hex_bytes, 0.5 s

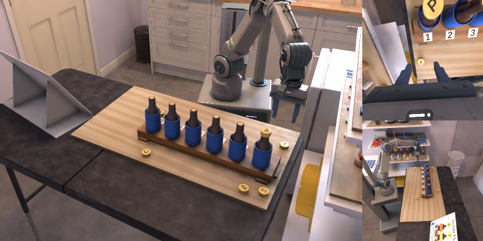R 342 670 962, 0 100 -1, -87 0 49, 55. Base. Camera 851, -1 58 81, 100 1 0

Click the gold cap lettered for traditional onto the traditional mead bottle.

5EA785C4F800800800804800800800
